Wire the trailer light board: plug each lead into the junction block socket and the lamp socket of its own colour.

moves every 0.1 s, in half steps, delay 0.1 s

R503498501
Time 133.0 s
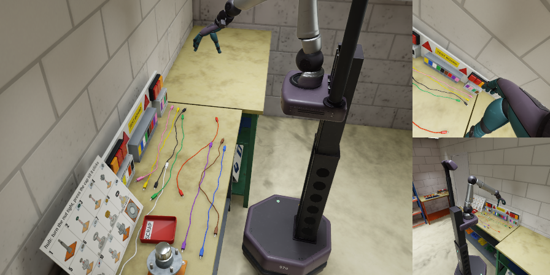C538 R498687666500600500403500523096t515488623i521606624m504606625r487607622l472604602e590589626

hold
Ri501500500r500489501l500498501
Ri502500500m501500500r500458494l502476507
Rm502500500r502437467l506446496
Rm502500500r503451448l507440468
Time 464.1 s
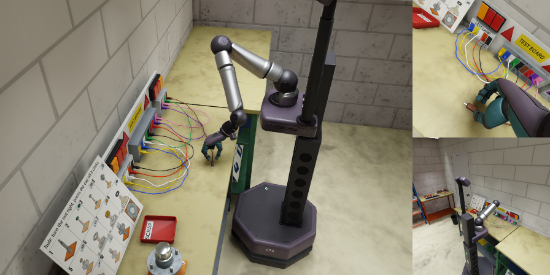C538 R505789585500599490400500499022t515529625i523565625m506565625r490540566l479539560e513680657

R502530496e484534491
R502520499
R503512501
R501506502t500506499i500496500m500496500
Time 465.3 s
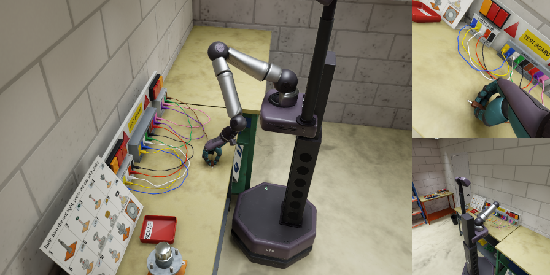C538 R505794584499599490400499499008t515536624i524559625m506559624r490540565l478539559e511685656

Rt504531485r500500497l501501497
Rr500500497l501501497
Rt504529486i497484493m500486493r500500497
Rt504527488i497485494m500487494r500500497l500500498
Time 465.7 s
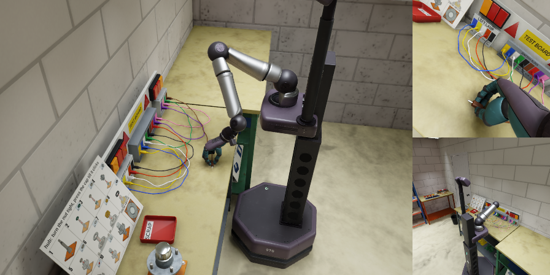C538 R505794584500599490400499499007t515537623i524558625m506559624r490540561l479540555e511685656

Rt503525489i497486495m499488495r500501497l500500498
Rt503524490i497487495m499489495l500500498
Rt503522491i497488495m499490495r500501498l500501498
Rt503521491i498488495
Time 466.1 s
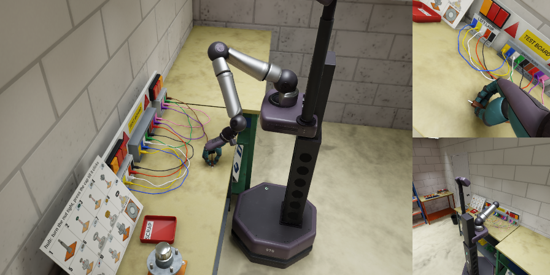C538 R505794584500599490400499499007t515537624i523559625m506559624r490541558l479540552e511685656

Rt502520492m500491496r499501498l500501499
Rt502521492l500501499
R502490503t503523490m500490495r500501499
R501474502m499490496r500502499
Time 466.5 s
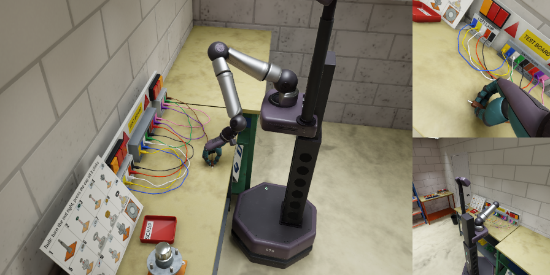C538 R505794584500599490400500499007t515536624i524558625m507559624r490542556l478541551e511685656

R494446509497510499500t503523491
R480414521494528502500t503523490m499489495e533438531
R461400539491550504500
R441402555487568506500
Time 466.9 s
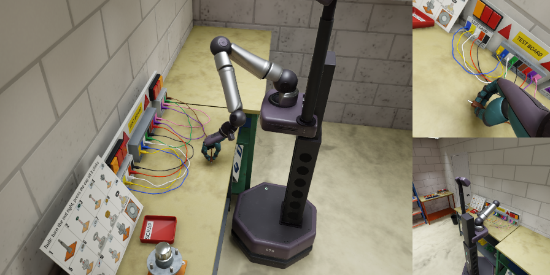C538 R503785586498599488400499508007t515536624i524558625m506559625r490543556l478542551e514679658

R424426569487582509500
R412456580486588512500e513490525
R405484585487590514500
R400500588490590514500
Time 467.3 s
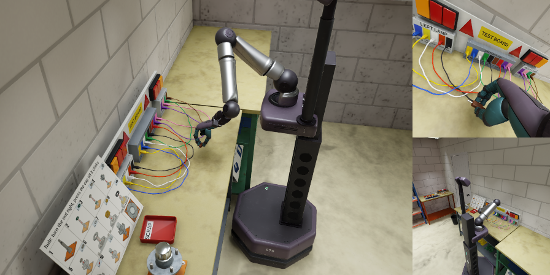C538 R490773597487598484414497550007t515537624i524558625m507559625r490543555l478542551e519671664

R399508589493590517500
R399510589495590518500
R398510588496590519500e472548488
R397510586498590518500e470556484
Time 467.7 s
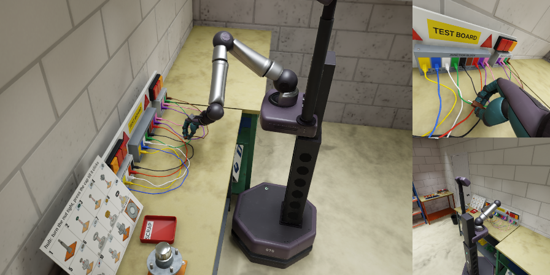C538 R470775613470595492455494589007t515537624i524558625m507559625r490543556l478542551e516678664

R395514584501590519500e467564477
R392518579504586517500e465570463
R395526566506574515500e465576456
R402534548505554511500t503522491
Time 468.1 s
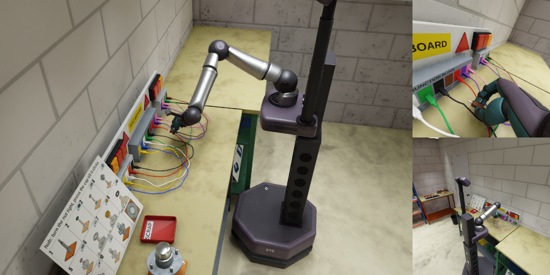C538 R454777625461592508498491600007t515537624i524558625m507559625r490543556l478542551e512685661

R421538530503532508500
R444530517
R467520508
hold
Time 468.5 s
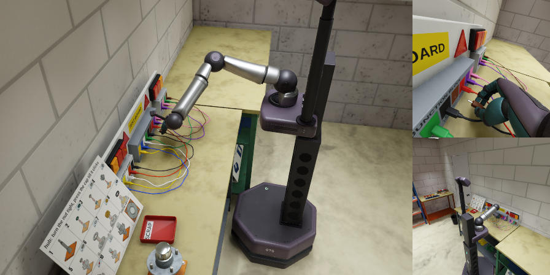C538 R441783630460590517518489598007t515537624i524558625m507559625r490543556l478542551e507696654

R495502503
hold
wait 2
R494494502496502488500
R487490502495504475500
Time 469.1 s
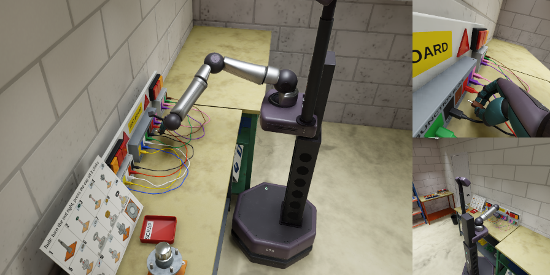C538 R440784631460590517517489598007t515537624i524558625m507559625r490543556l478542551e507698654

R476486504492506457500
R473486504490506451500
R473488504492504457500
R479490505493502468500
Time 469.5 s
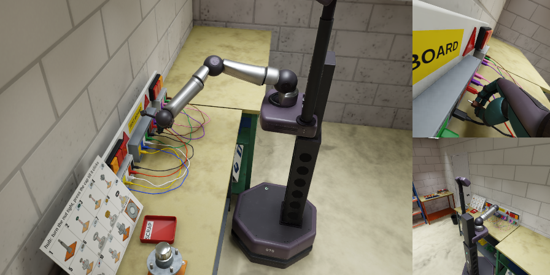C538 R437782631478597515518489598007t515537624i524558625m507559625r490543556l478542551e506701651

R486494505
R491496504
R495498503
R497498502
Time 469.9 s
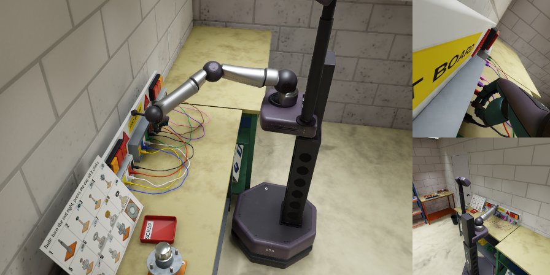C538 R434782631492599512518490598007t515537624i524558625m507559625r490543556l478542551e505705646

hold
R498498501
R497498502
R497498502
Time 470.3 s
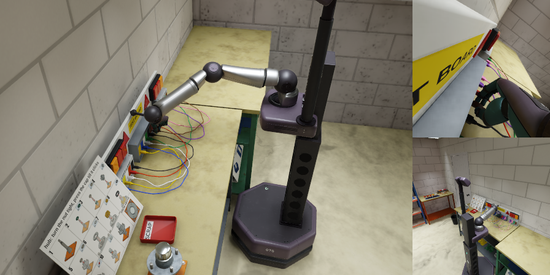C538 R433782631492599512518490598007t515537624i524558625m507559625r490543556l478542551e505706645

R495498503
R495498503
hold
hold
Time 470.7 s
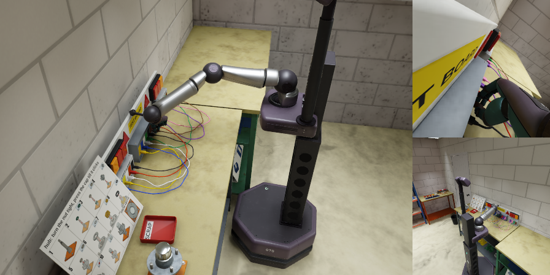C538 R432782632492599512518490598007t515537624i524558625m507559625r490543556l478542551e505707644

hold
Rt503523490
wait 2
R497498502501500504500t505534483i496482493m498484492r500500501
R492498503502500506500t506541476i496478490m498480489
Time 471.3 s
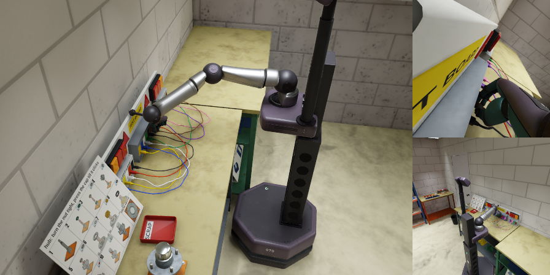C538 R432782632492599512518490598007t515537623i524558625m506559625r490543556l478542551e505707644

R489496505t507541476
R486496507i499476489m500480489
R483496507r500500499
R481496508
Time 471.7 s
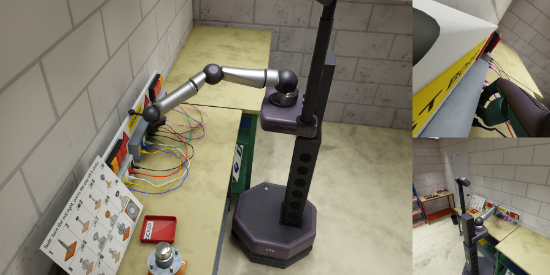C538 R430781632490599513518489598006t513537623i520558625m507559624r490543556l478542551e505707643

R483496507
hold
hold
hold
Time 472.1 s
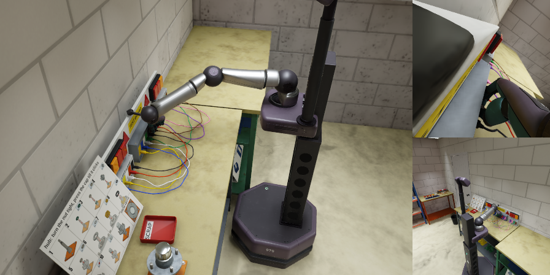C538 R429781632491599512518489598006t512537623i520558625m506559624r490543556l478542551e504709641

R496496505t510541475i499477489
R501496502
R504498502
R506498501t507533484i497483493m499484492
Rt501512496i498494498m499494498
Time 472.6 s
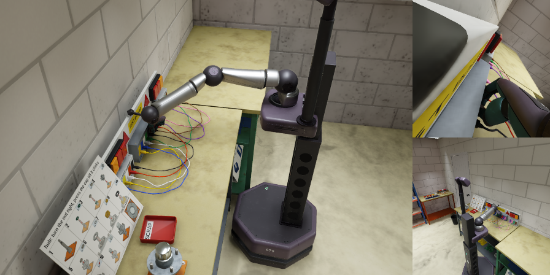C538 R430782632490599513518489598006t513537623i524558625m506559624r490543556l478542551e504708642

Rt499499500i499501500m499501500
R501498502t499497500i499503500m499503500
Rt499496500i500505500m500505500
Rt501493500i500507500m500507500r500498504l500499503
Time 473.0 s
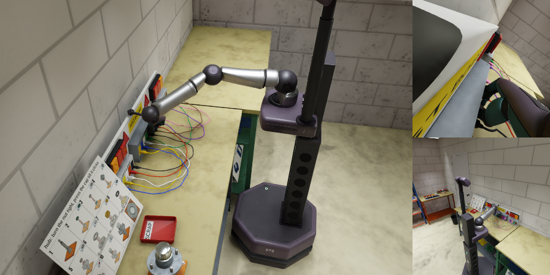C538 R429782632490599513518489598011t513534624i523560626m506561625r490543556l478542551e504708643

R504496499t502493500i501506500m500509500
R512484499499496503500t502482500i501515500m500523500r500498507l501498506
R523468499498490504500t502478501i501514500m500525500l501499503
R547446494495480506500t501477500m500523499r500500503
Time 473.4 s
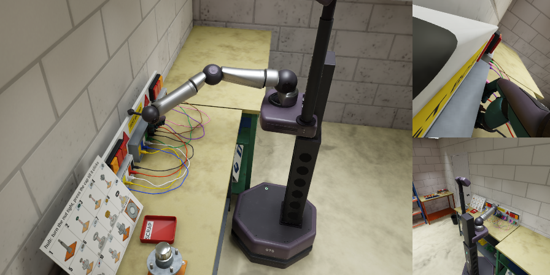C538 R430781632489599513518489598027t514529623i523570626m506571624r490541561l478540554e504707643

R574430490493472507500t500479500m501516500r500500502l500500502
R600416487492466510500t500486499m500498501r500500502l500500503
R617412487491464511500t499502501m500489502r500500502l500500502
R626414486491462511500t499508501m500489501l500500502e565386591
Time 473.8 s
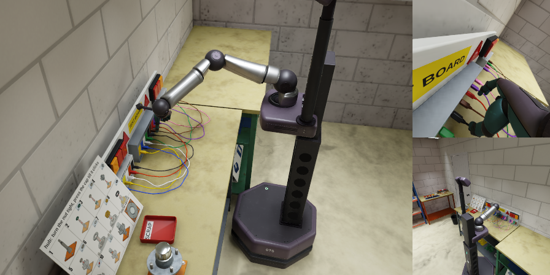C538 R439771630484598508505493600067t516504623i524580626m506592624r490541565l479539558e509692656

R626416486490462510500t500509501m500494500
R615424486491466508500t500505500m500497500
R600434490492470506500
R576450491495478503500
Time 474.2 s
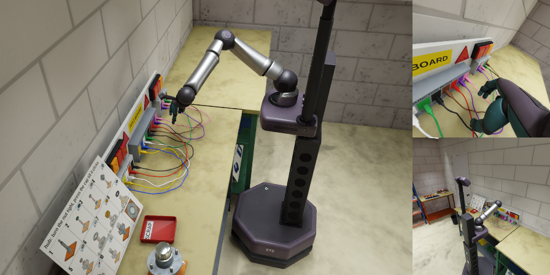C538 R460756627476597498482498598052t515513624i524580626m506581625r490541566l478539560e523670672

R551466494497484502500
R529480497
hold
hold
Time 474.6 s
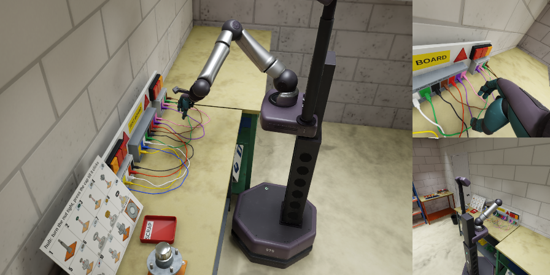C538 R468751626475597494474499596052t515513624i524580626m506580625r490541566l478539560e527665674

hold
hold
hold
hold
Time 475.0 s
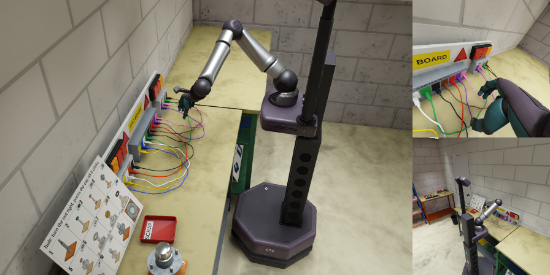C538 R468751626475597494473500596052t515513624i524580626m506580625r490541566l478539560e528665675

hold
hold
hold
hold
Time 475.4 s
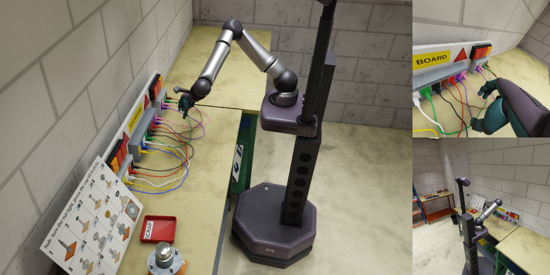C538 R468751626475597494473500596052t515513624i524580626m506580625r490541566l478539560e528665675

done
